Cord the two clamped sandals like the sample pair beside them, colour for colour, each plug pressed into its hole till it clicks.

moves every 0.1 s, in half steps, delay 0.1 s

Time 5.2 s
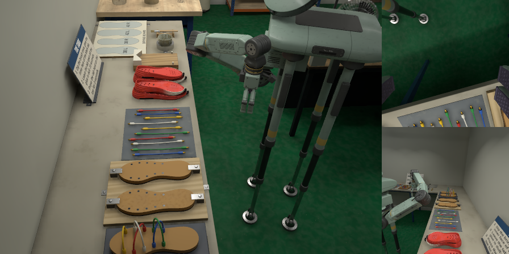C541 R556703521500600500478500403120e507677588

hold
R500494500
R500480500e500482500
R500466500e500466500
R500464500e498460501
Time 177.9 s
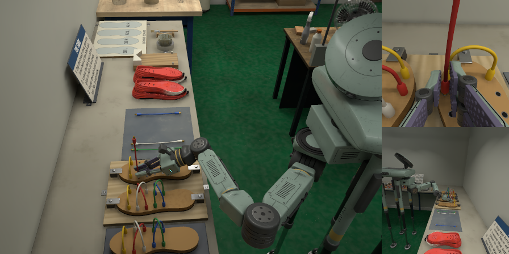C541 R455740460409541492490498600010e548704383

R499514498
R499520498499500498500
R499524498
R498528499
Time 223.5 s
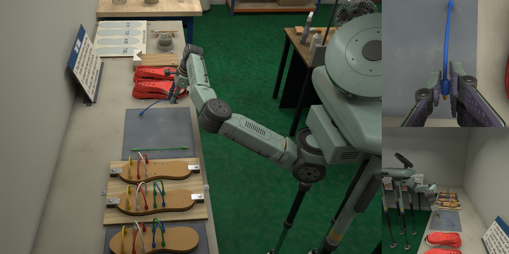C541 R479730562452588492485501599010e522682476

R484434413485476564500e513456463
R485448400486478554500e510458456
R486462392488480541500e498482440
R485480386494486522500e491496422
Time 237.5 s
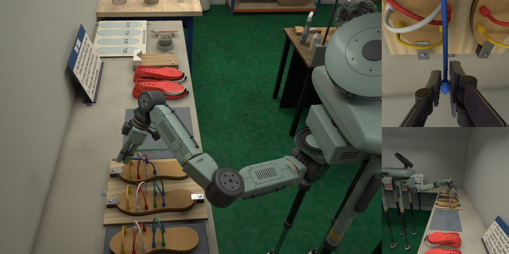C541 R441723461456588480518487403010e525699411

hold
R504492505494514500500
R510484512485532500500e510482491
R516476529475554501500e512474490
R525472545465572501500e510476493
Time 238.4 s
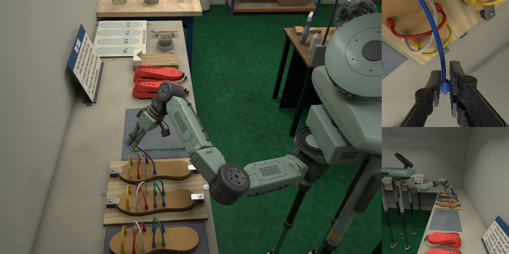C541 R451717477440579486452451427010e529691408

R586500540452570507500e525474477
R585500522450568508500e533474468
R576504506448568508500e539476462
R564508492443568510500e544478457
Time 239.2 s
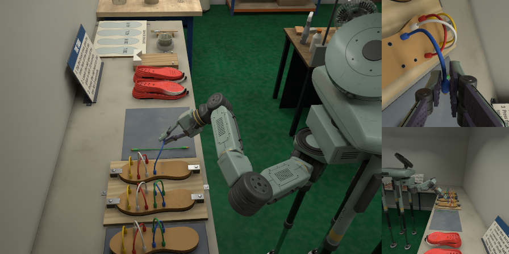C541 R477721483421561499446431548010e543687393

R495530489431558519500e523512471
R495530489431554521500e522510475
R493530490429552522500e520512476
R495526491432548523500e521504480
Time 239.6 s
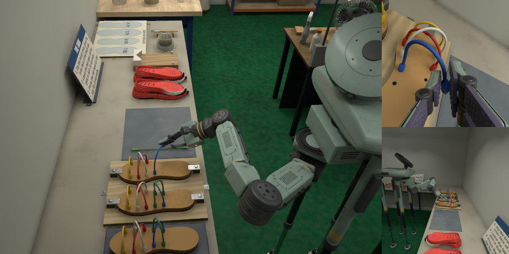C541 R476728480413550505486465592010e548688388

R496532493449536516500e517498487
R498538494464524512500
R499534496483512507500
R499524498
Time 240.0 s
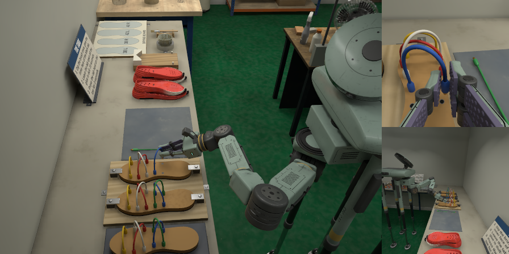C541 R476735479410542511511499599010e550688386

R499514498
hold
R500500500
hold
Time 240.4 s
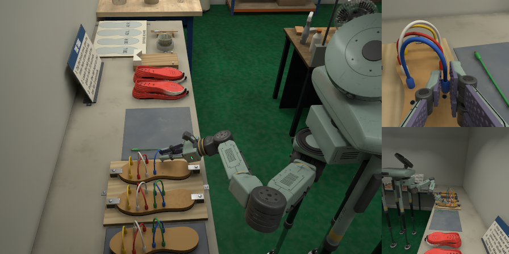C541 R476738479410542511512499599010e549690386

hold
R499504498
R499508498
R499510498
R500510500
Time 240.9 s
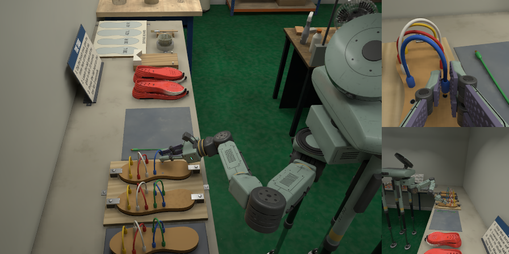C541 R475739478410542511512499599010e549691386

R500510500
R500508500
R500508500
R500508500
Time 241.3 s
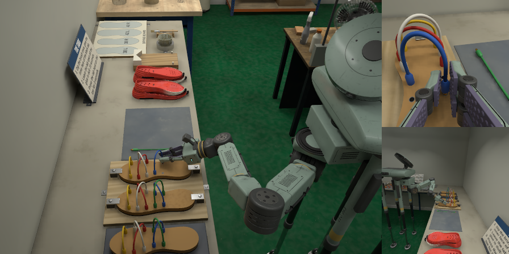C541 R476740478410542511512499599010e549692386

R500508500
hold
hold
R500510500
R500514500
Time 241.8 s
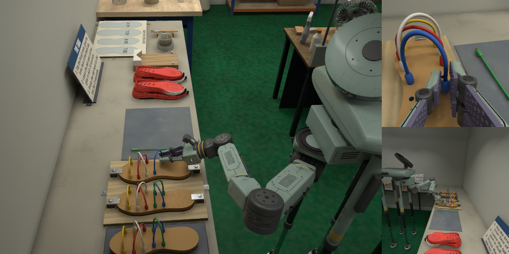C541 R476741478410541511512499599010e548692386

R500518500
R500524500499500496500
R498528499
R498530499
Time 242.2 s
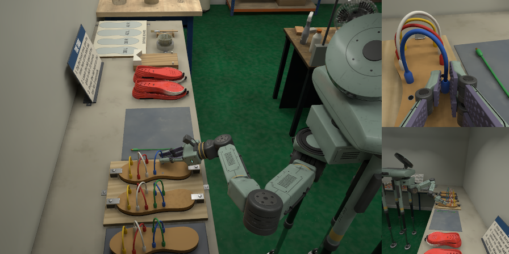C541 R476742479409540511512499599010e548694386

R498526499
R499522498
R499512498
R499502498
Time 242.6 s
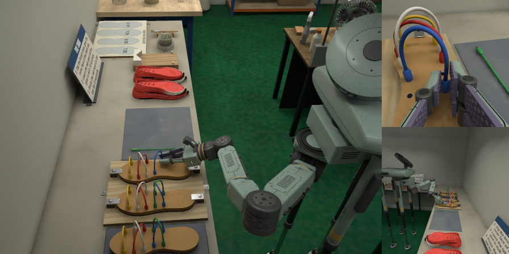C541 R476743479409540511512499599010e548694386

R500498500
R500496500
hold
hold
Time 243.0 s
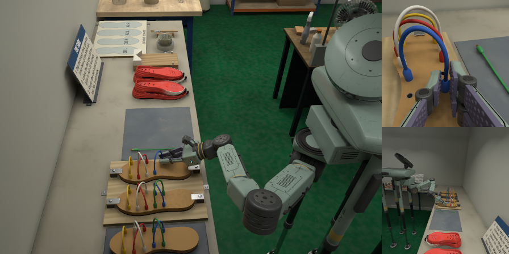C541 R475743479410543511512499599010e548693386

R501496498501500502510
hold
hold
R501500502
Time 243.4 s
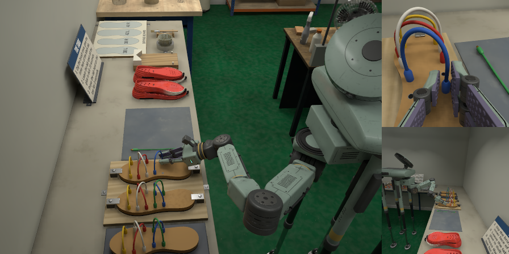C541 R476742478410542511512499599020e548693386

R506498500499500496500
R518494499497500490500
R531488500497498482500e512478497
R543480505498498469500e511486495
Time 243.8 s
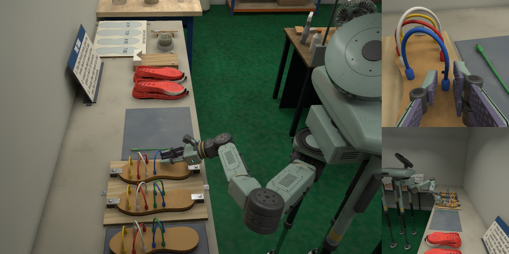C541 R478741478412547511512500599020e550690386

R539476520498496455503e487496512
R524476543498494440500e450498543
R513482561499492430500e427490572
R510490566499488423500e421482590
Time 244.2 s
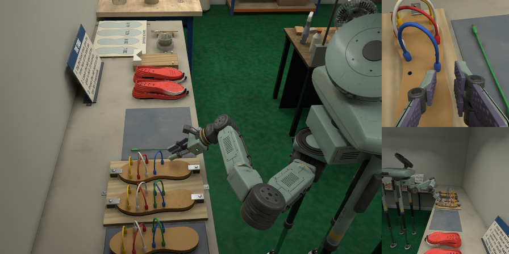C541 R485736484434575507507497600023e541688394

R512500565499486423500e424490598
R515510562499488430500e431506596
R517522562497490438500e438518592
R516538558497492453500e449530579
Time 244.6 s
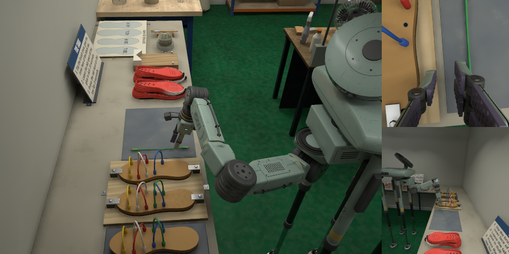C541 R488737498483599503496497600023e526689414

R514544550497494468500e465520562
R510538537498496480500e481506543
R506522521500496492500
R502508508499498498500
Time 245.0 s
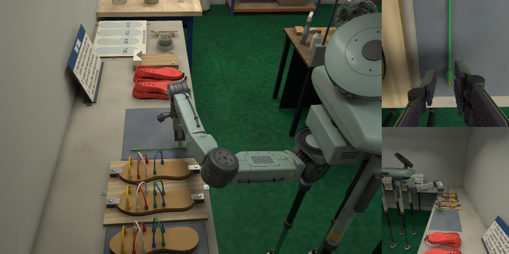C541 R490745508506600500491500600023e521691425

hold
R500500500
hold
R500510500
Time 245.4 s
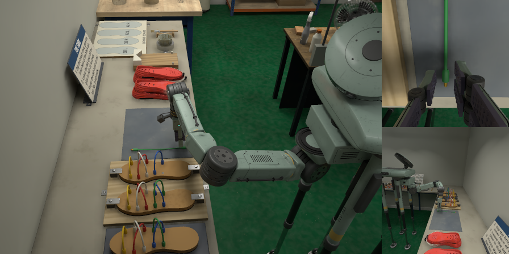C541 R490746509506600500491500600024e521691425

R500528500
R500538500
R499534498
R500524500
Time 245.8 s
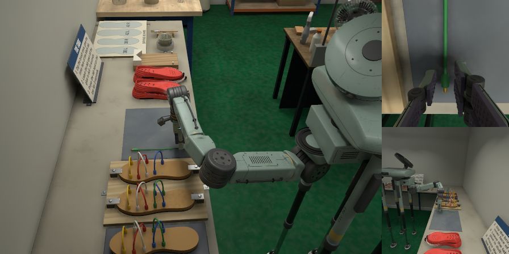C541 R490752509506600500491500600023e520695424

R500510500
hold
R500500500500500500476
hold
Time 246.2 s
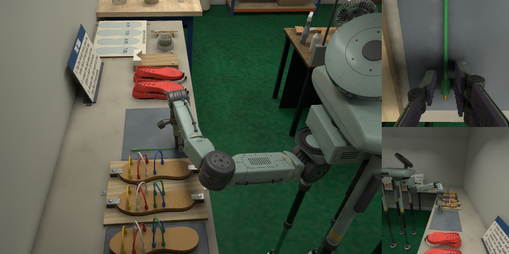C541 R490754509506600500491500600023e520696424

hold
hold
hold
hold
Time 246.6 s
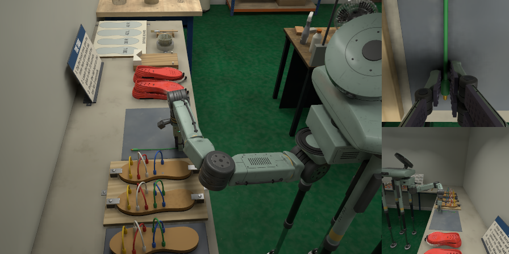C541 R490754509506600500491500600011e520696424

hold
hold
R500490500
R498474499501500502500e506480498
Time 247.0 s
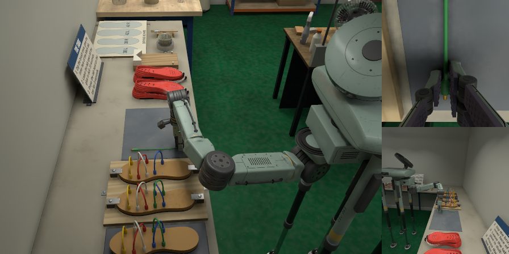C541 R490753509506600500491500600010e520696424

R495450497500500515500e513460494
R495430495498498530500e522442490
R492418492494496547500e527442484
R488410487491494565500e520464484
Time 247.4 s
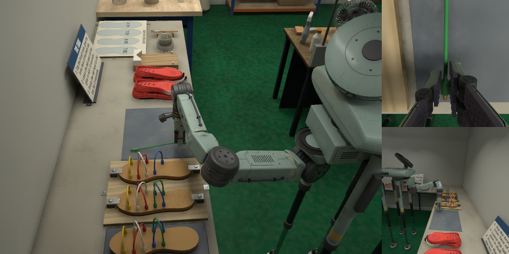C541 R489741508490599499490500599010e524685422

R483410478489490572500e521468486
R479416469487486572500e520466490
R475422455484480571500e520464497
R474432443484474569500
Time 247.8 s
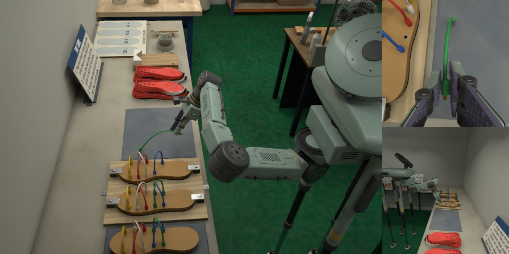C541 R485722502441580488481501598010e528678419

R474452428486474556500
R476472413488478545500e522488469
R478498400493480533500e516522446
R482520397496484522500e522530436
